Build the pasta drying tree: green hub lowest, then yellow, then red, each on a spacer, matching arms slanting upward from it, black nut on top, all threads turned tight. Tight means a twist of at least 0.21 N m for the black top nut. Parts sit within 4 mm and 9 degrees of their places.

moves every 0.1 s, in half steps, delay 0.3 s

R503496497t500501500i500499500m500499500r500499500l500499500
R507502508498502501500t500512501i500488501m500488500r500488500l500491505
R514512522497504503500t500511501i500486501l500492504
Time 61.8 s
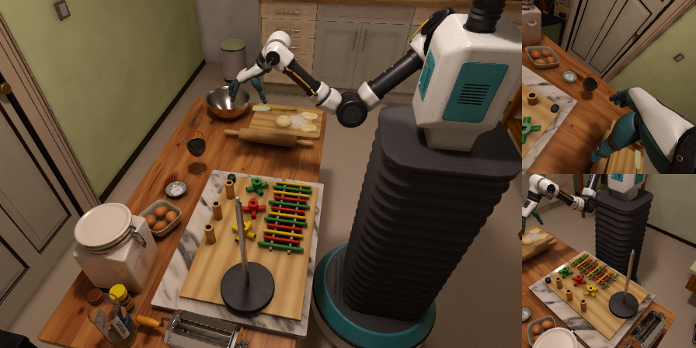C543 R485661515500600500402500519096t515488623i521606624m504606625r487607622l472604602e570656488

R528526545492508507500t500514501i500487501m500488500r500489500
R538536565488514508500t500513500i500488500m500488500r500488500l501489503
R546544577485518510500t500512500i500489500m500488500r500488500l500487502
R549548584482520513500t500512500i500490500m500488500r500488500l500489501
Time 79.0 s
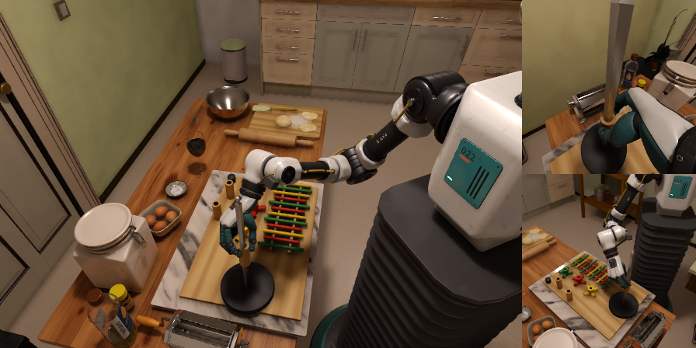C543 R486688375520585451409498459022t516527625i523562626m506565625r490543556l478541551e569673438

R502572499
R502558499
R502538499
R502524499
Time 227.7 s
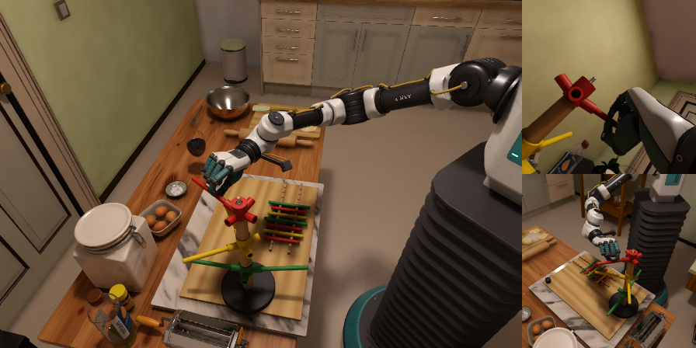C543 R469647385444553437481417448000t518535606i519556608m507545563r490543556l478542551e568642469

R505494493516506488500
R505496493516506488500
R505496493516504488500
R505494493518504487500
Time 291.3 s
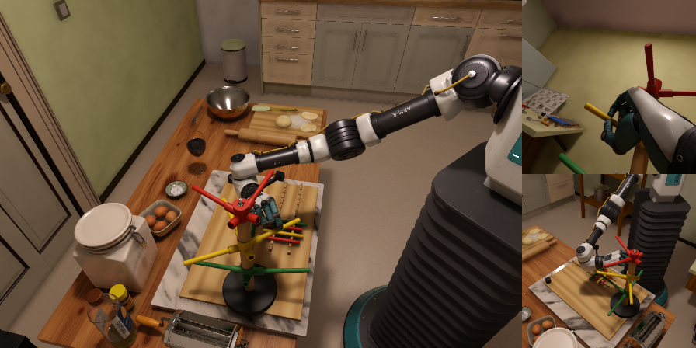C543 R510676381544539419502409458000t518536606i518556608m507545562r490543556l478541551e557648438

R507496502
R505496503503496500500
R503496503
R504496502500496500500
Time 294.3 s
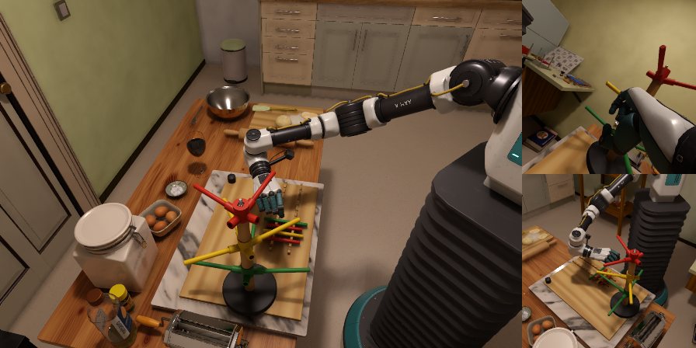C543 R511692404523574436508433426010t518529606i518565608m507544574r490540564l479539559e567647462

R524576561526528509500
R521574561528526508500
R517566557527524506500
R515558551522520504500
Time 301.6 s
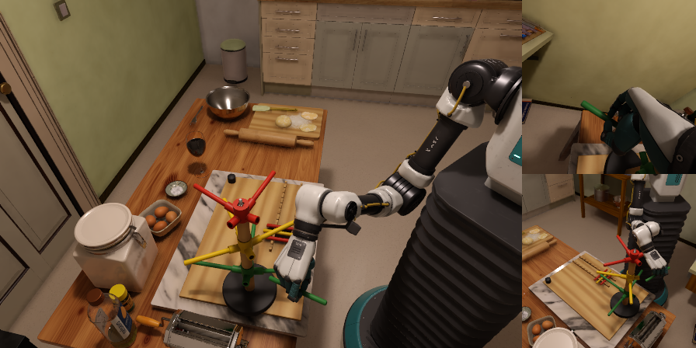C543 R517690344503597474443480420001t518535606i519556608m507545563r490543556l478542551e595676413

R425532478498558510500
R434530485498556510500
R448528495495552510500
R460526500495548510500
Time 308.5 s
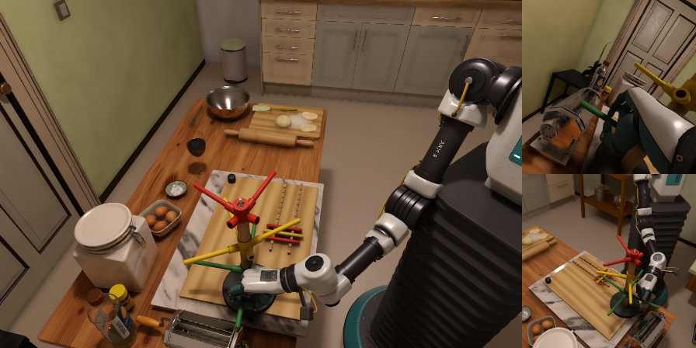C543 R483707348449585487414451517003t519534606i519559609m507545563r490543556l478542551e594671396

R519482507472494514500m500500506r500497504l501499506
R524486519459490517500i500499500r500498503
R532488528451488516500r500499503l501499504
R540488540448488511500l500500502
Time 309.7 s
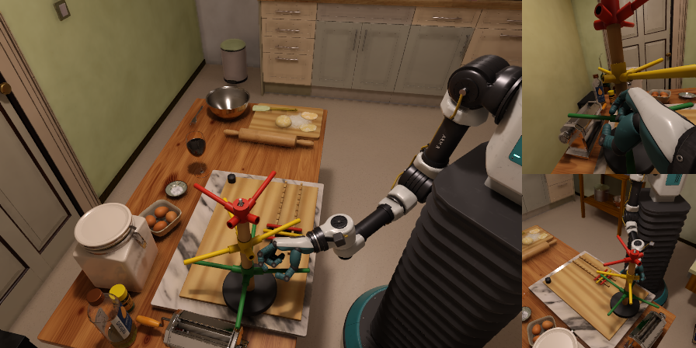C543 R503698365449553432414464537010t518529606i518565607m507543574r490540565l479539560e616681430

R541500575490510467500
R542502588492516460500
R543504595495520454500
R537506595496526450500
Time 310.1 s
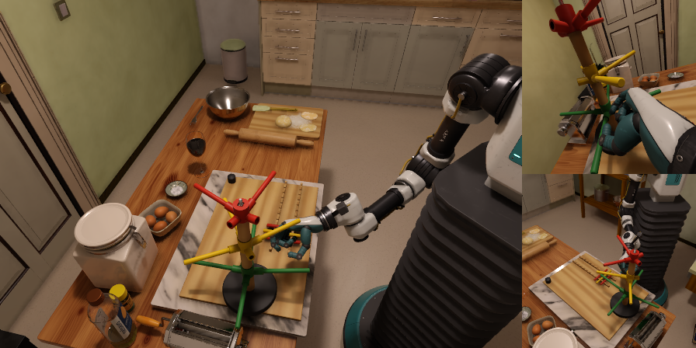C543 R512697379456551426411484542010t518529606i518565607m507543574r490540566l479539560e625679443

R529510589501530449500
R520512581505532451500
R513514576508534451500
R505514570509536452500
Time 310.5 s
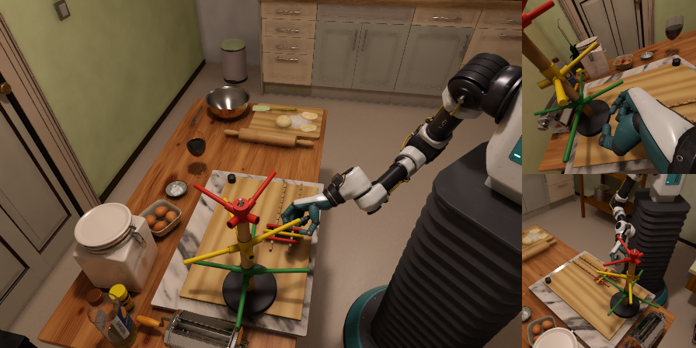C543 R521698398464559428417514554010t518529606i518565607m507543574r490540566l479539560e626671464

R497516564510538454500
R492520558512540455500
R485524550513542457500
R479526542514542458500
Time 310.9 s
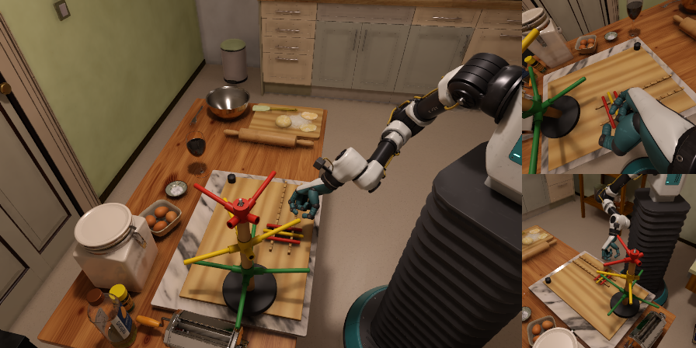C543 R525702414471573438440537571010t518529606i518565607m507543574r490540566l479539560e614658480

R472532532514542458500
R463542519516542460500
R459550504514540464500
R455556488513534473500
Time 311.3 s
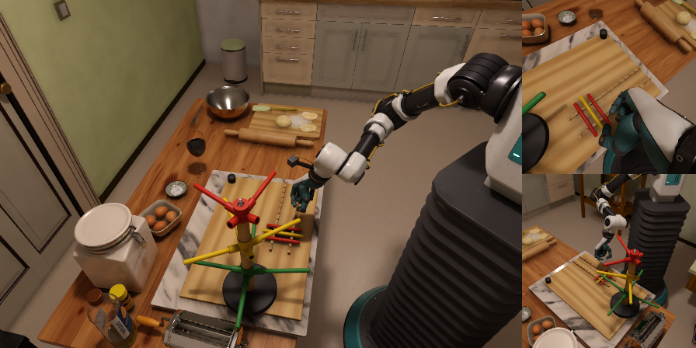C543 R523708426480585451476544586010t518529606i518565607m507543574r490540566l479539560e601655480

R463556482510524481500
R477548486506512489500
R492532497
R498516501503502500500
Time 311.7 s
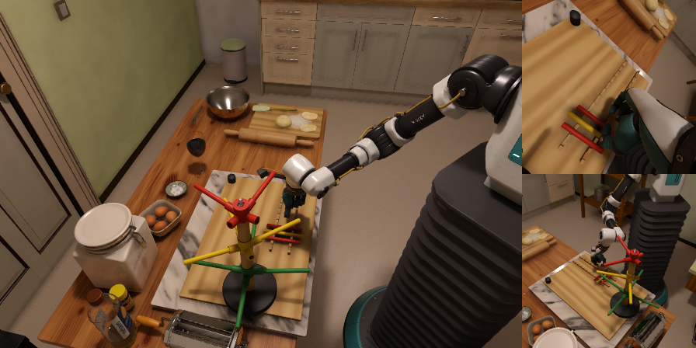C543 R515718429491592463512538592010t518529606i518565607m507543574r490540566l479539560e591668456

hold
hold
hold
R502498499
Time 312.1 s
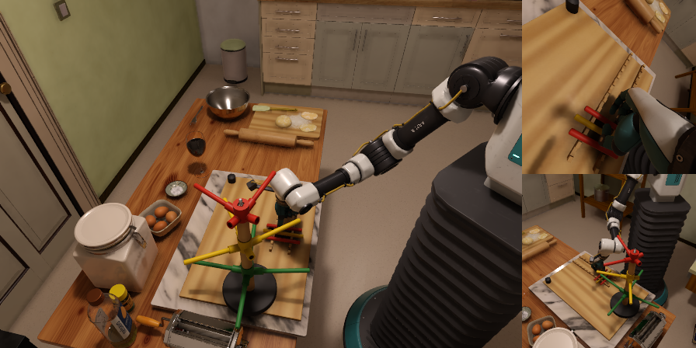C543 R512726427494594466519535592010t518529606i518565607m507543574r490540566l479539560e588670446

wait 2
R502514496t499502500i500498500
R499530493t500503499l500500499
R499532493t500501500i500500501l501500500
R500522497t500503499i500497499m500500499l500500499
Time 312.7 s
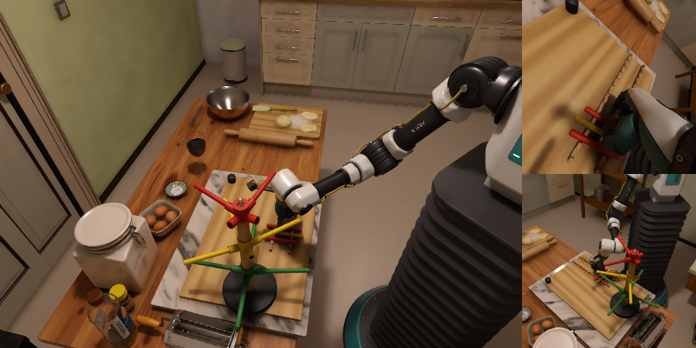C543 R512727427493594466519534592010t518529606i518565607m507543574r490540566l479539560e588671446

R502512499t500499501i500499500m500500501l500500501
Rt500502500i501497499m499500500l500500499
Rt500499501i500501501m500500501l500500501
hold
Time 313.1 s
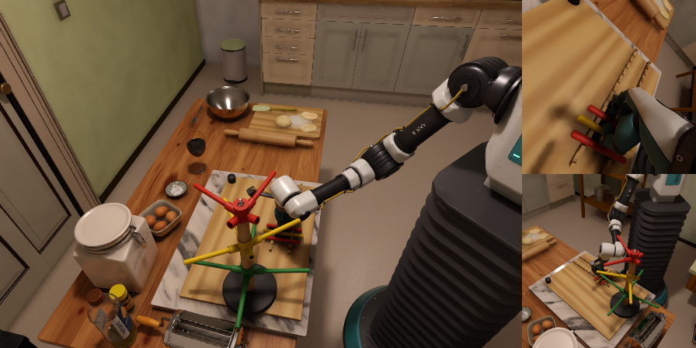C543 R512733426494594466519534592007t518531606i518564608m507543573r490540566l479539559e588672442

Rt500498501
hold
hold
Rl500500499
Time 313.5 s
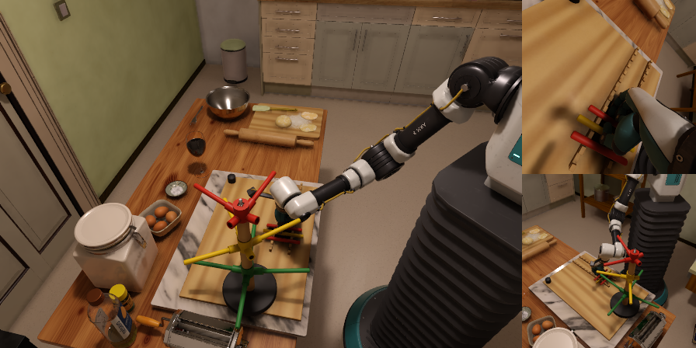C543 R512733427493594466519534592006t518532606i518563608m506543574r490540566l479539560e588672442

Rt500505500i500495500
hold
Ri501494500
Ri501494500
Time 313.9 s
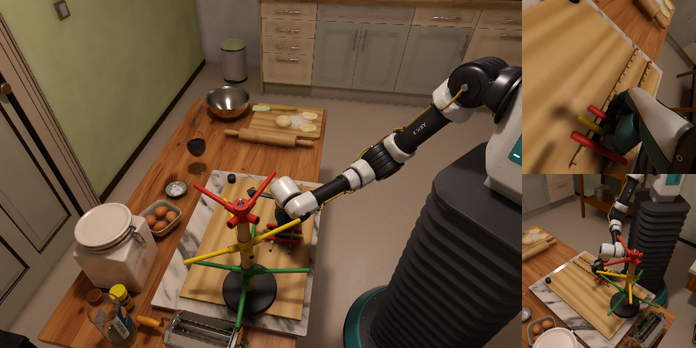C543 R512733427493594466519535592007t518531606i518563608m507543574r490540566l478539560e588672442

Rt500499499i500498498
Rt501502498i501496497m500500498r500501498l501500498
Rt501506496i501495495m500500497r500500497
Rt501506497i501495497m500500497l501501497
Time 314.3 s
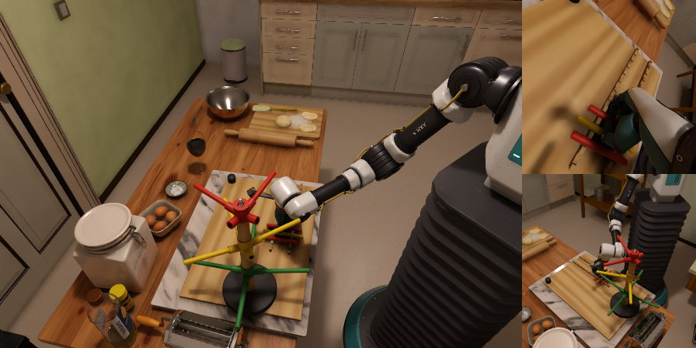C543 R512734427493594466519534592001t517534607i518558609m507543574r490540566l478539559e588672442

R502492499t500507497i501494497m500500497r500500497
R502486499i501494498m500500497r500500497l500500498
R502480499m500500497r500500497l500500498
R502478499m500500497r500500497l500500498
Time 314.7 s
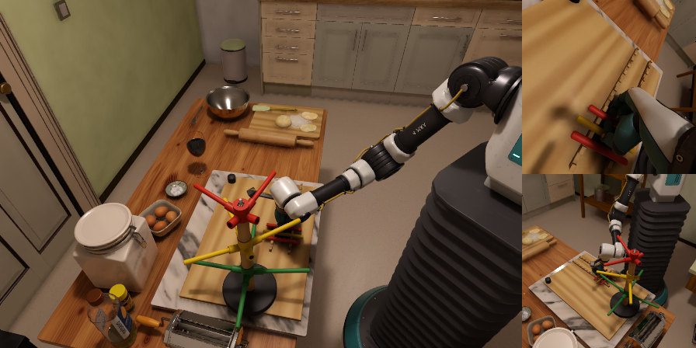C543 R512734426493594466519534592000t518535605i519557607m507543571r490540563l479539557e588672442

R502482499
Rt501506497m500500497r500501498l500501498
hold
Rm500500497r499501498l500501498
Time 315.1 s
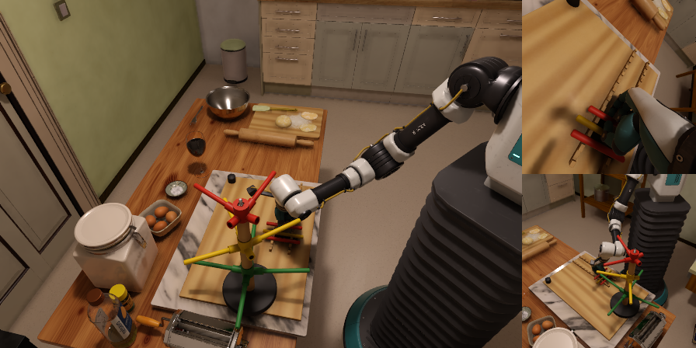C543 R512731426493594466519534592000t517535606i519557608m507543568r491540560l479540554e588671443

hold
hold
Rm500501499r500502499l500501499
hold
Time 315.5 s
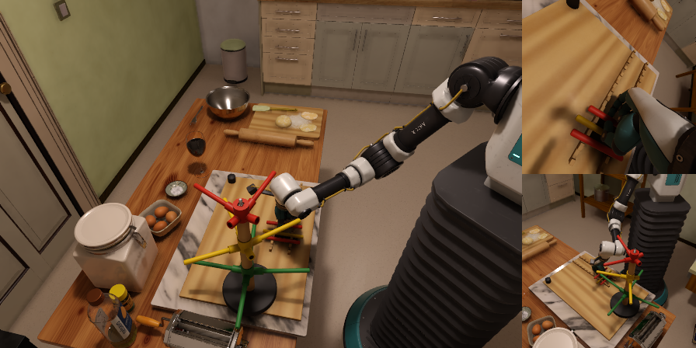C543 R512730426493594466519534592000t517535606i519557608m507543565r490541558l479541552e588671443

R499496498
hold
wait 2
R502480499500498503500
R502462499501494504500
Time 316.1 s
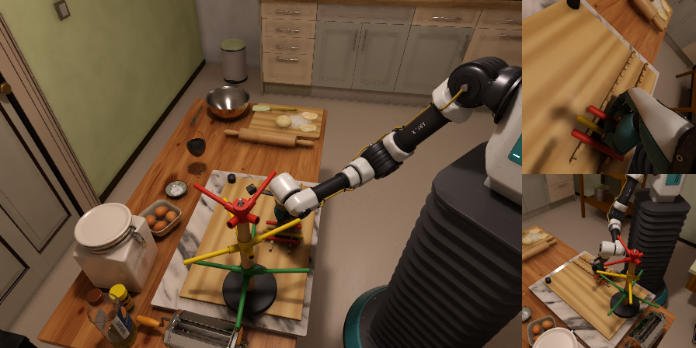C543 R512730426493594466519534592000t517535606i519557608m507544563r490543556l478542551e588671443

R497444500505484515500t501505498m500501500
R493432501508474525500
R486416502510466533500i501495498
R477402501512462535500
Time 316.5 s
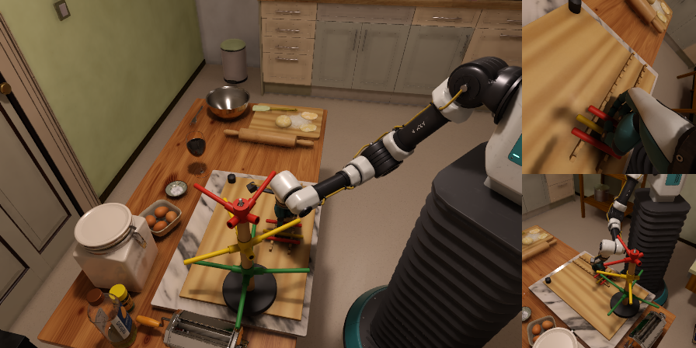C543 R511726426492594466517535592000t517535606i519557608m507544563r490543556l478542551e588671445

R470394499513462534500
R465392496515464532500
R461392492513466531500i501495497
R463394487514468528500
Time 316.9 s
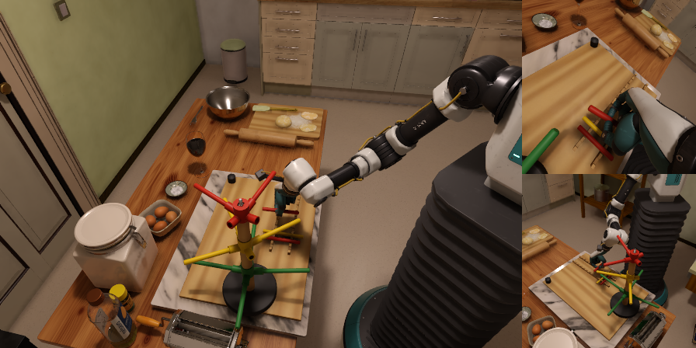C543 R508710427480593470489528595001t518535606i519557608m507545563r490543556l478542551e592670453

R460396482515468524500t501504498
R461396476516470521500
R461398470513474518500
R460398466512474516500
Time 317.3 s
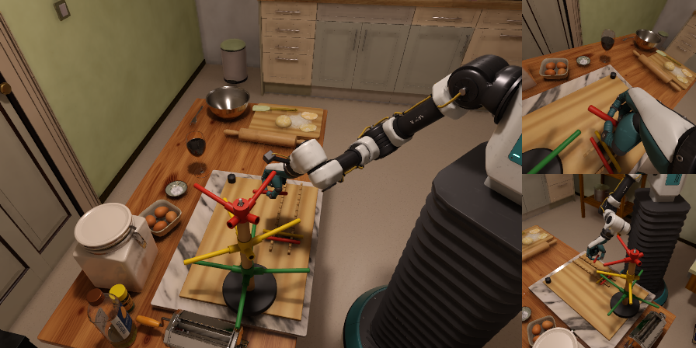C543 R500688426467590473461513591001t518535606i519557608m507545563r490543556l478542551e589665460

R460400458515476514500
R461402452515478511500
R463408442512480508500
R462414435512480505500
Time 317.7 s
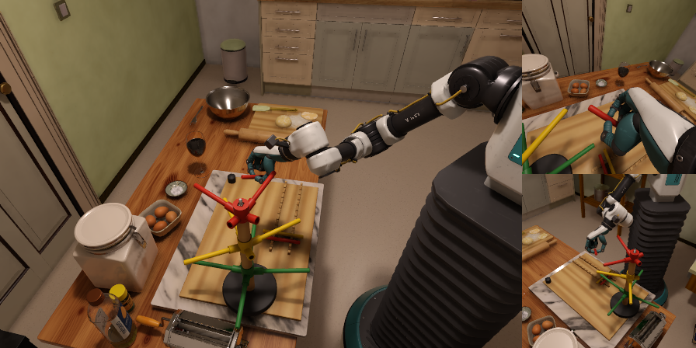C543 R491667421461588474443498582001t518535606i519557608m507545563r490543556l478542551e581663457

R463420424513480502500
R465428417511482498500
R467438410509486495500
R470450404509488492500
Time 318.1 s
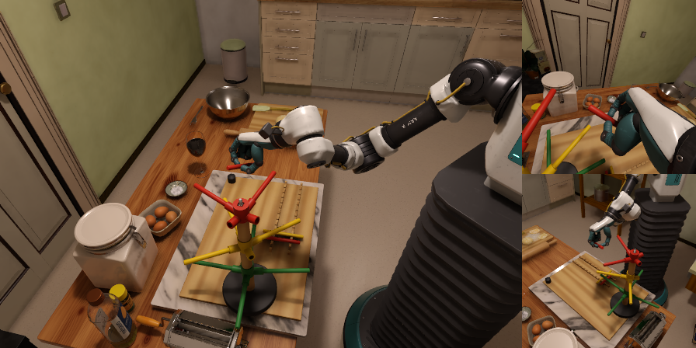C543 R482648410459588477431487571001t518535606i519557608m507545563r490543556l478542551e571662436

R473464399508488488500
R476474393505490485500
R478488389504492483500
R482504388503494482500
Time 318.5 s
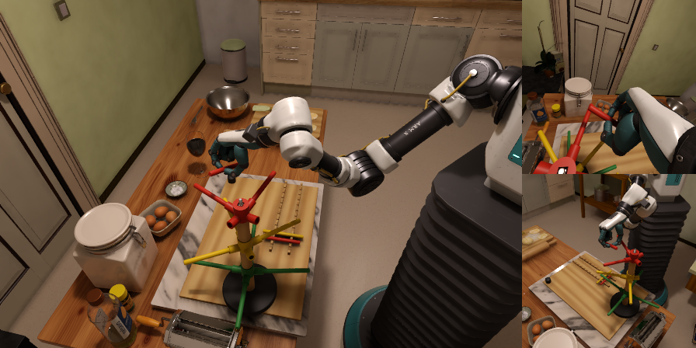C543 R475636392465591479423485562001t518535606i519557608m507545563r490543556l478542551e562654408

R488518391502496477500
R490530397499496474500
R495540409496498474500
R501546425496500474500
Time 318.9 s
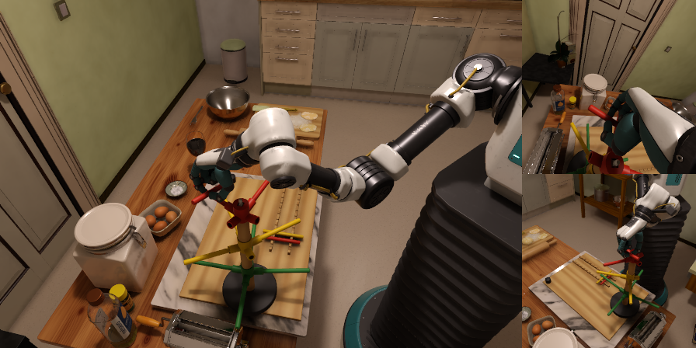C543 R470634369479596481418493557001t518535606i519557608m507545563r490543556l478542551e559640388

R508540454496500477500
R513526481496500483500
R511512498496500490500
R507502502
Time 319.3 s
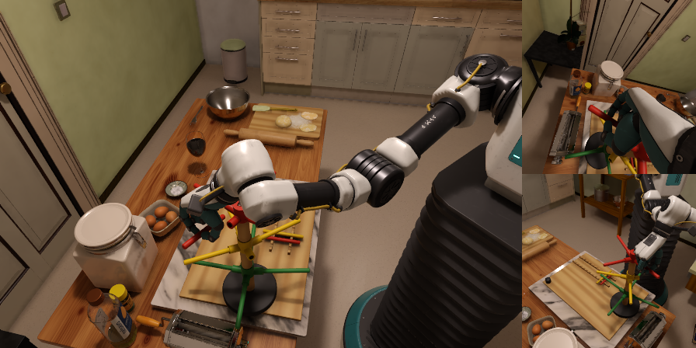C543 R469643350498598479417510556001t518535606i519557608m507545563r490543556l478542551e558625377

hold
R504498499
hold
hold
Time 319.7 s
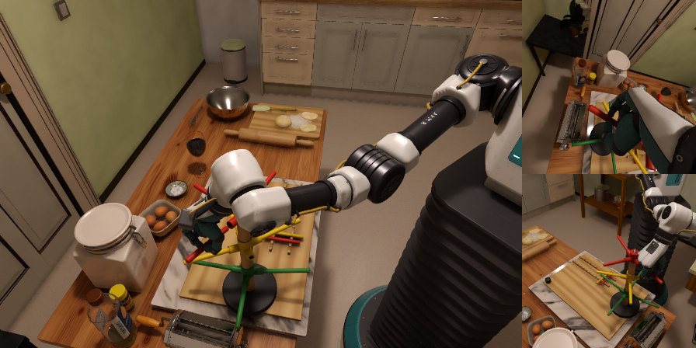C543 R470647348506597477419518555001t518535606i519557608m507545563r490543556l478542551e557622377

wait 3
R506496500
hold
R506494500
hold
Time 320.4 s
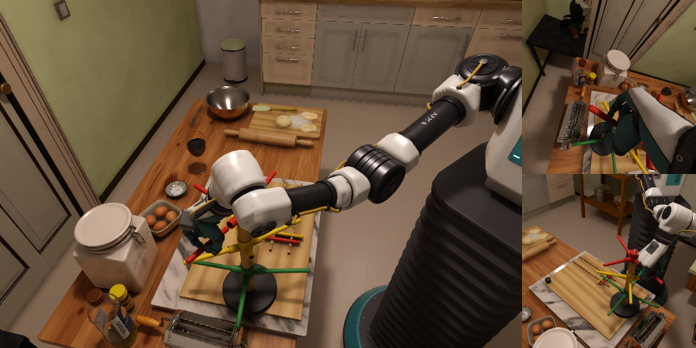C543 R470647348506597477419518555001t518535606i519557608m507545563r490543556l478542551e557623377

hold
hold
R507498505500498500500
R509500511501496502500
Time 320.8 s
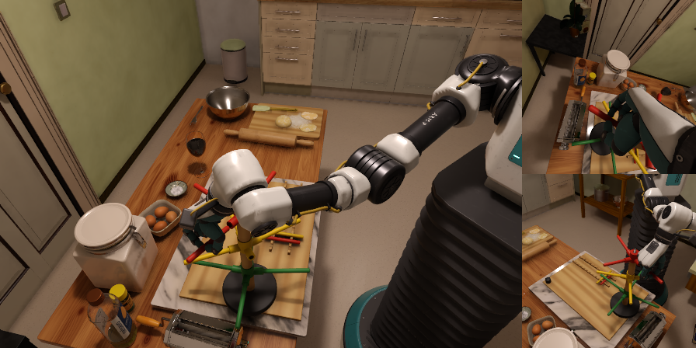C543 R471647348506597477419518555001t518535606i519557608m507545563r490543556l478542551e558623377

R510502512
R510500512
R511498509
R511498509
R508498506502500499500
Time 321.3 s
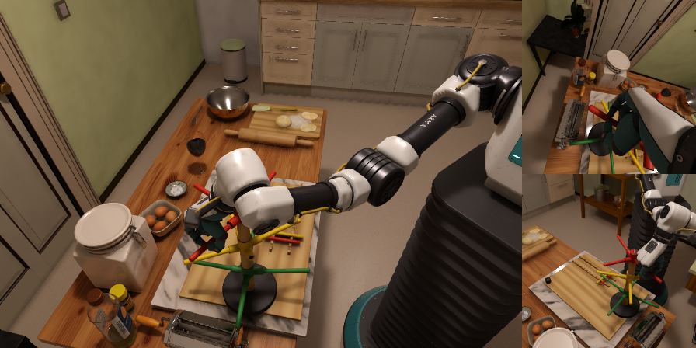C543 R472647349506597478417517554001t518535606i519557608m507545563r490543556l478542551e558626378

hold
hold
hold
Rt500509496i501492496m500499501r500500501l501499501
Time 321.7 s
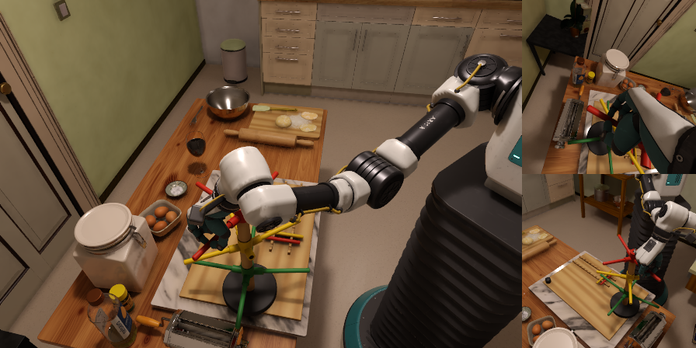C543 R473648351506597478417517554001t519535606i519556608m507545563r490543556l478542551e559628379

R503496503501500504500t501515492i503487492
R504496507509506519500t501516491i503485491
R504498510520512535500t501516491i503484490r500500499
R507498508532514552500m500501499l500501499
R510498505541514560500
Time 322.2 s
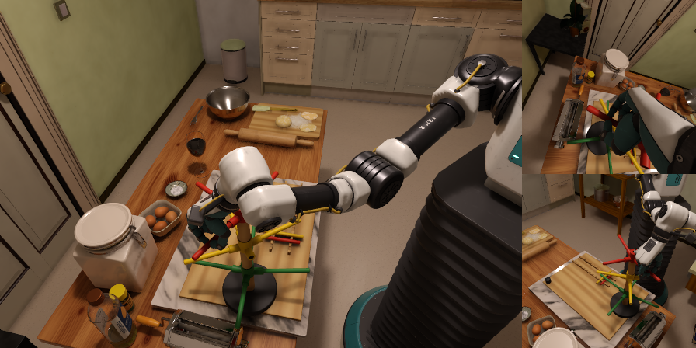C543 R473648351505597478417516554000t519536606i519556608m507544564r490543557l479541552e559628379

R511498501544514563500r499501499
R510498502545514564500
R508498501545514564500
R508500501547512563500
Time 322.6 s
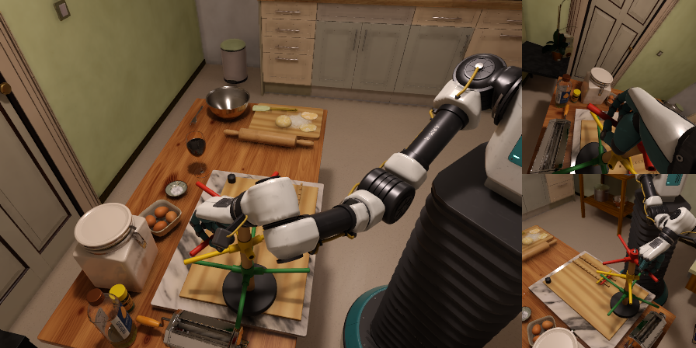C543 R472647353473596499423479560000t520536606i520556608m507545563r490542556l478542551e568639375

R507500499541510557500
R507502499531508545500
R506498500509502513500
R504496505486496481500
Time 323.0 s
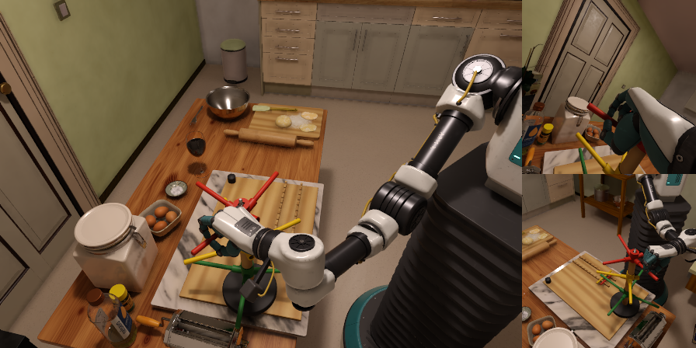C543 R471646354437571531449432552000t520536606i520556608m507545563r490543556l478542551e575648376

R502494506469490458500
R502496506461488446500
R502496506459488443500
R502496506457488442500
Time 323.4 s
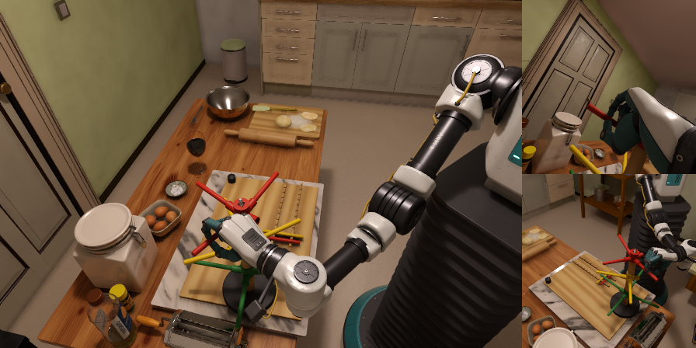C543 R471647355431561538458423548000t520536606i520556608m507545563r490543556l478542551e576649376

R502496506457486442500
R502496506457486442500
R502496506459486440500
R503496503459486440500
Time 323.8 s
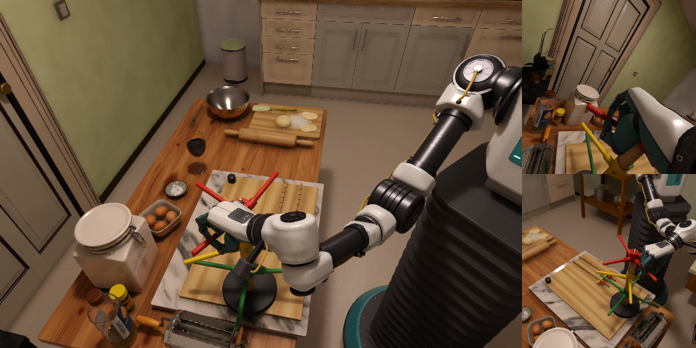C543 R472648354458590511431460560000t520536606i520556608m507545563r489543556l478542551e572644375

R503496503461488446500
R504496505470492460500
R505496503494498490500
R508496501516504521500
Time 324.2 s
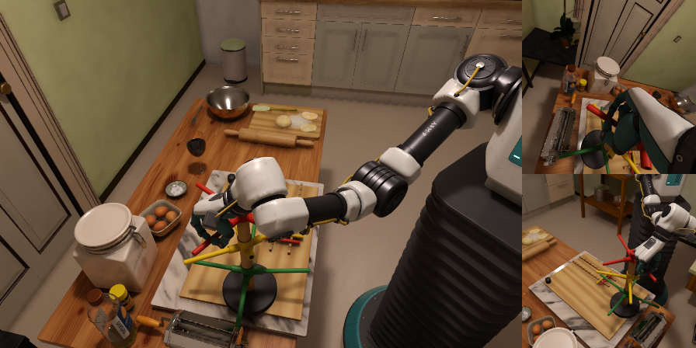C543 R473648354498598481419509557000t520536606i520556608m507545563r489543556l478542551e561634380

R511496498531508542500
R511496501539512554500
R510496502541512560500
R510498502541512560500
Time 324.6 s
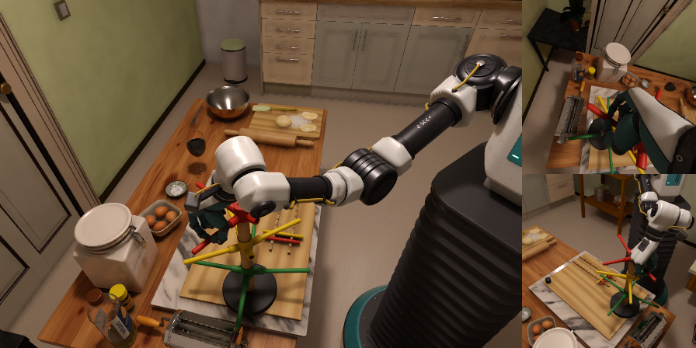C543 R473648354508596474419521555000t520536606i520556608m507545563r489543556l478542551e558631381

R508498503543514558500
R508498503544514560500
R508498501544512560500
R510500499543510558500
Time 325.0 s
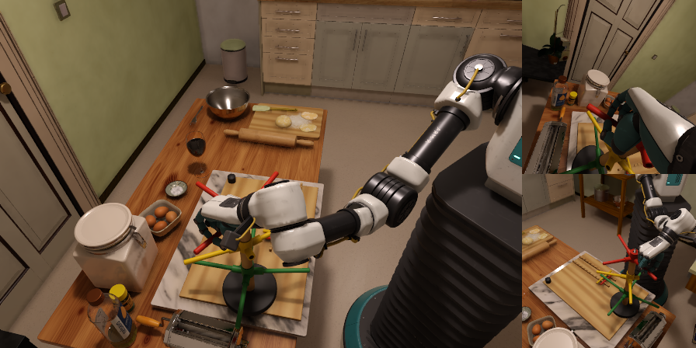C543 R473648355469595502425474560000t520536606i520556608m507545563r489543556l478542551e570642376

R508500501537510552500
R506500500528508542500
R504498502508500512500
R503496503484494479500
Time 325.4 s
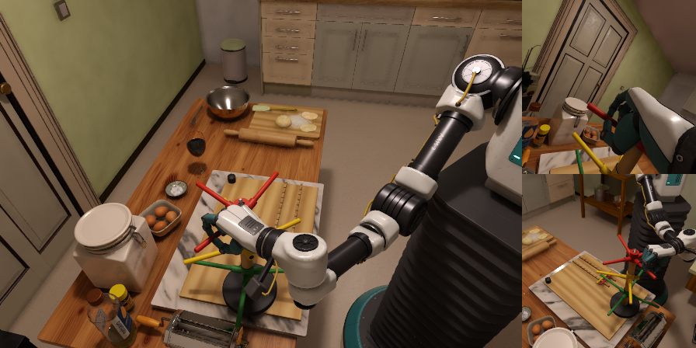C543 R473647356436570532450431552000t520536606i520556608m507545563r489543556l478542551e577650377

R504494505468490457500
R505494506461490446500
R502496506459488443500
R502498506457488442500
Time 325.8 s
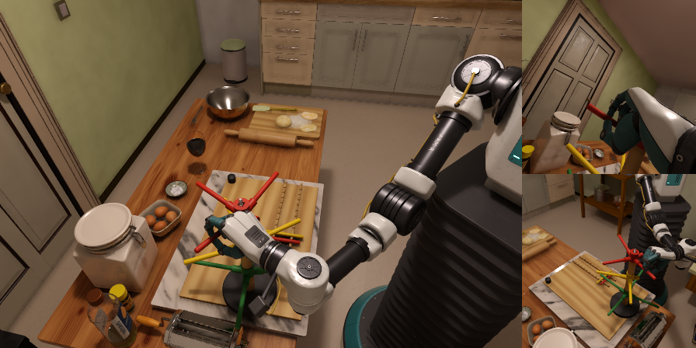C543 R472647356431561538458423547000t520536606i520556608m507545563r489543556l478542551e577651378

R502498506457486442500
R502496506459486440500
R501496504459486440500
R503496503457488442500
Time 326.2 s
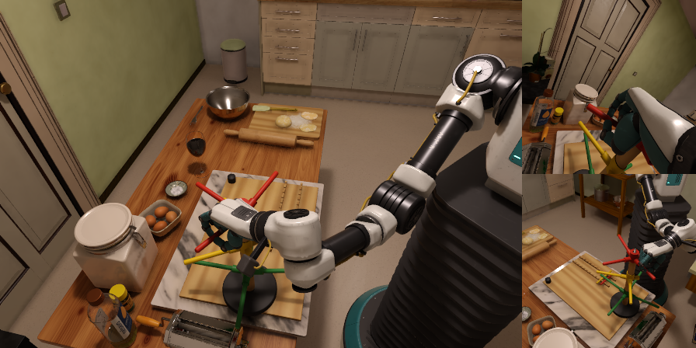C543 R473648356458590511431460560000t520536606i520556608m507545563r489543556l478542551e573646376

R504496505463488448500
R504496505470490460500
R505496503492496488500
R508496501516504521500
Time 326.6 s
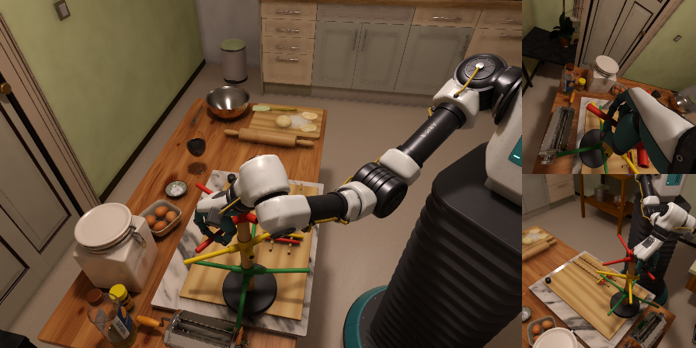C543 R474649356498598480419510558000t520536606i520556608m507545563r489543556l478542551e561636381

R510496499532510543500
R510496499539512554500
R510496502541512557500
R510498502541512560500
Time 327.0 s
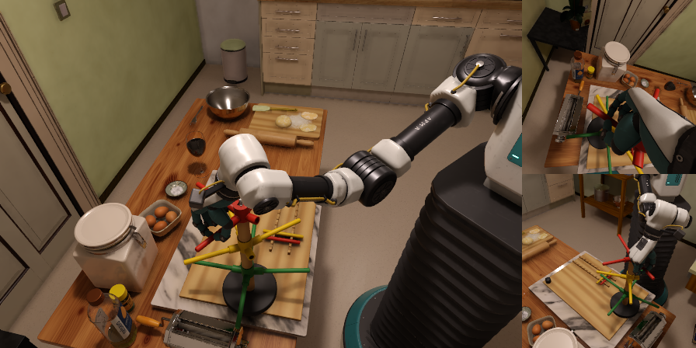C543 R474649356508596474419521554000t520536606i520556608m507545563r489543556l478542551e559633382

R510498502541514560500
R508498501544512560500
R508498501544512560500
R510500499543512558500
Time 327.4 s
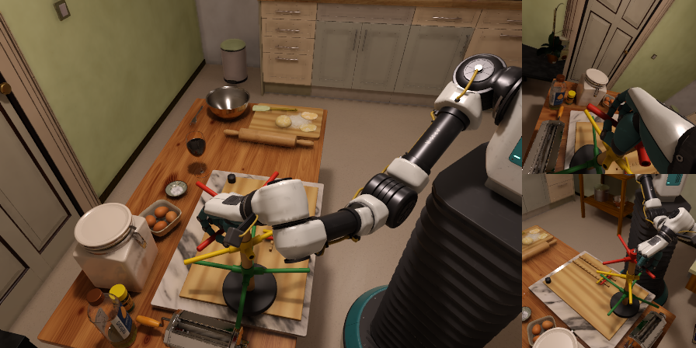C543 R474648357469595502425474561000t520536606i520556608m507545563r489543556l478542551e571644377

R508500501539510554500
R507500499530506543500
R506500500511502519500
R504496502495498494500
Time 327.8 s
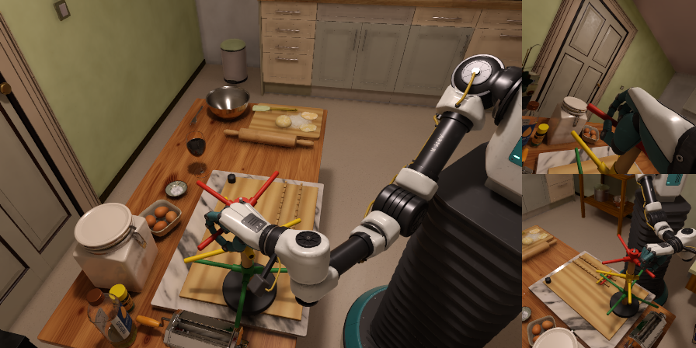C543 R474647358436570532450431552000t520536606i520556608m507545563r489543556l478542551e578652378

R504494502486496481500
R504494502484494479500
R502494496490496485500
R499494493
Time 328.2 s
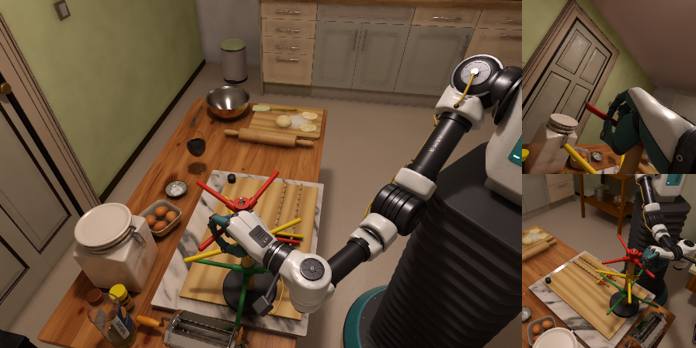C543 R474647358428556541462419545000t519536606i520556608m507545563r489543556l478542551e578653379

R503496492500494500500
R509498492500488503500
R509496492501490502500
hold
